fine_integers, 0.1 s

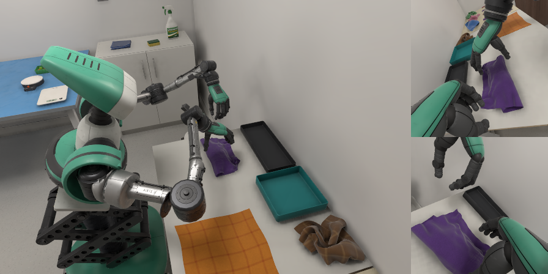R 544 -11 84, 2 0 -100, 96 27 2, 92, tips 15 -7 124, 21 100 125, 4 100 125, -13 101 121, -28 100 105. L 580 150 119, -14 -1 -99, -34 94 4, 23, tips 15 -28 124, 21 -66 125, 4 -66 125, -13 -67 121, -27 -69 110. Base. Camera 333 -831 802, 15 77 -63, 97 -24 -5
54362,-1110,8371,18954,24912,181,9196,1454,-680,12443,2107,10014,12533,403,10018,12502,-1281,10093,12144,-2792,10023,10457,57998,14957,11937,5230,-29590,-244,2348,1475,-2757,12421,2125,-6615,12513,384,-6596,12505,-1261,-6654,12127,-2707,-6900,10956,0,0,0

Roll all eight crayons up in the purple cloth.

54164,-714,7052,19933,24097,231,9143,1461,-673,12446,2103,10009,12535,406,10037,12501,-1278,10112,12140,-2789,10036,10461,58000,14950,11976,5232,-29593,-239,2322,1488,-2737,12423,2122,-6581,12512,386,-6602,12503,-1259,-6660,12124,-2702,-6918,10957,18,-2,0
